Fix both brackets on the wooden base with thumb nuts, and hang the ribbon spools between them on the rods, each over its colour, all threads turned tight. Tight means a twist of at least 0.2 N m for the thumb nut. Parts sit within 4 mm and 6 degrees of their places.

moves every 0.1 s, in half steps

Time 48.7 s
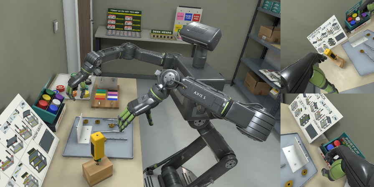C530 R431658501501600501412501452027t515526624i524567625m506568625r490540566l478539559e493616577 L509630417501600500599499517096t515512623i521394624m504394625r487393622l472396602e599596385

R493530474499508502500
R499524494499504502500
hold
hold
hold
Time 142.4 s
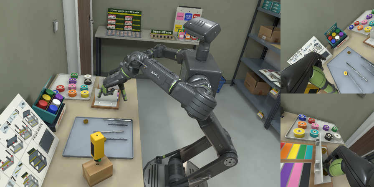C530 R469689605489597477410500543000t521545620i515558627m506544574r490540566l479539559e554639657 L481630462500600500600500492072t515512623i515395624m506456574r490460566l479461560e562598410

Rt498518490i506465482l501500497 L508502481500496500500e514506493
Rt498518491i505471484m500500497r500500497l501501497 L509504475502494501500e519506493
Rt496509496i500480491m500500497r500500497 L511506469502494501500e523510491
Rt493490504i497502501m500500503r500500503l500500503 L513510465502494501500e524516489
L513514465503494499500e525520487
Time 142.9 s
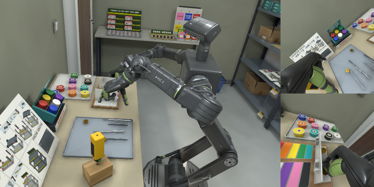C530 R469689605489597477410500543000t523546620i519553626m506544570r490540562l479540556e554639657 L483632455500600501600500497072t515512623i515395624m506456574r490460566l479461560e568601407

Rt493491503i496501500 L515518467506496499500e525526487
L516522468506496499500e525530487
Rt494491502 L516526475506498499500e522534488
Rt495491502 L516530482508500498500e518538490
L513534492508502498500e513542492
